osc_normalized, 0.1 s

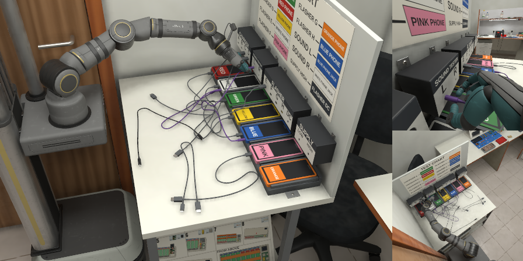R 736 24 922, 72 -1 -70, -3 -100 -2, 9, tips 12 23 91, 15 53 92, 6 37 55. Base. Camera 253 -1234 1760, 16 74 -65, 97 -22 -1

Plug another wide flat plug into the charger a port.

[-0.007, 0.002, 0.000, 0.000, 0.000, 0.000, 0.75, 0.003, 0.011, -0.001, -0.001, -0.011, -0.002, -0.003, -0.002, 0.010, 0.000, 0.000, 0.000]
